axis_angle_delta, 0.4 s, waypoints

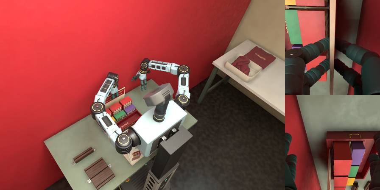R 522 -269 206, 0 22 -98, -100 0 0, 112, tips 19 -66 131, 19 66 131, -19 66 131, -19 -67 131. L 535 -10 217, -1 2 -100, 100 1 -1, 0, tips 19 6 130, 19 -7 130, -19 -7 130, -19 6 131. Base. Camera -325 562 1548, 43 -45 -78, -64 -76 9

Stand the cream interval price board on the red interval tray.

right position: 0.0 0.0 0.0; thumb: 0.0 0.0 0.0; index: 0.0 0.0 0.0; middle: 0.0 0.0 0.0; ring: 0.0 0.0 0.0
left position: 0.0 0.7 -0.5; rotation: -1.00 -0.01 -0.03 1.5; thumb: 0.0 -2.5 -1.6; index: -0.1 4.0 -3.6; middle: 0.0 4.0 -3.7; ring: 0.0 -4.0 -3.8
base: 0.0 0.0 0.0
